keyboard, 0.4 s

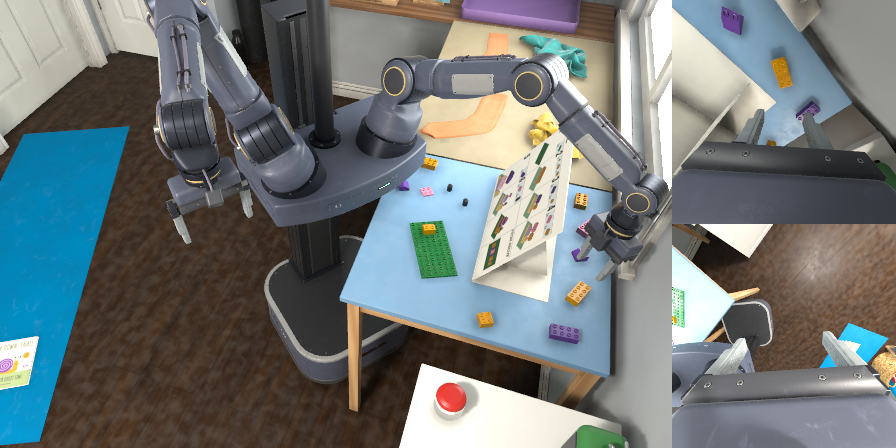R -237 704 621, 0 100 0, -86 0 -50, 110. L 563 972 705, -14 99 -5, 36 0 -93, 56. Base. Camera 1886, -2 75 66, 100 3 0

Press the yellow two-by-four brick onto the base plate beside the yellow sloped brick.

L> d16 f75 w13 q16 j1
